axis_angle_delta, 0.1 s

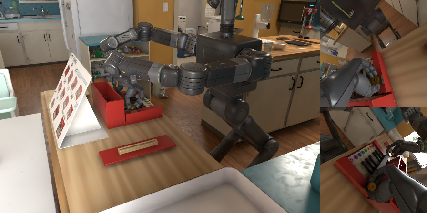R 480 -260 955, 15 -7 -99, -16 98 -9, 23, tips 13 26 125, 24 64 125, 6 63 125, -9 41 57, -22 41 51. L 482 -23 954, 12 -11 -99, 96 26 9, 23, tips 15 -26 124, 23 -64 124, 6 -64 125, -10 -41 58, -22 -40 52. Base. Camera 835 928 1416, -41 -81 -42, -89 45 1

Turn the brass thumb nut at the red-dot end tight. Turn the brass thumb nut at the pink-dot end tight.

right position: 0.0 0.1 0.0; rotation: 0.00 0.01 1.00 27.6; gripper: 2.8; thumb: 0.1 -0.3 -0.1; index: 0.0 0.4 0.0; middle: 0.0 0.4 0.0; ring: -0.1 0.0 0.1; little: 0.1 0.0 0.0
left position: 0.1 0.0 0.0; rotation: 0.01 -0.01 1.00 27.8; gripper: 2.6; thumb: 0.1 0.1 -0.1; index: 0.0 -0.3 0.0; middle: 0.0 -0.4 0.0; ring: 0.0 0.0 0.0; little: 0.1 0.0 0.0
base: 0.0 0.0 0.0
